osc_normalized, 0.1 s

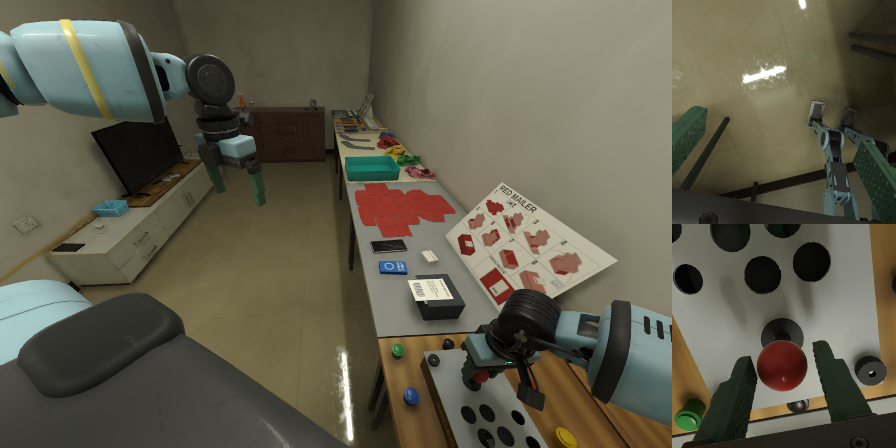R 447 -144 105, 0 0 -100, -50 87 0, 43. L 419 425 413, 0 0 -100, 0 -100 0, 110. Base. Camera 128 40 648, 72 37 -59, 45 -89 0

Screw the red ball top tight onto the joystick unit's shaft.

[0.000, 0.000, 0.000, 0.000, 0.001, 0.008, 0.21, 0.000, 0.000, 0.000, 0.000, 0.000, 0.000, -1.00, 0.000, 0.000, 0.000]
